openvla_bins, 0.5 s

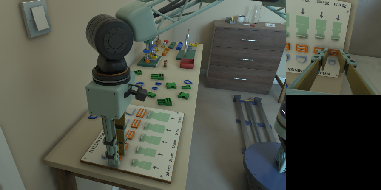R -77 169 619, -1 88 48, -28 46 -84, 35. Camera 484, 1 -88 -48

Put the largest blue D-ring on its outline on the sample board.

132 95 144 128 128 128 59
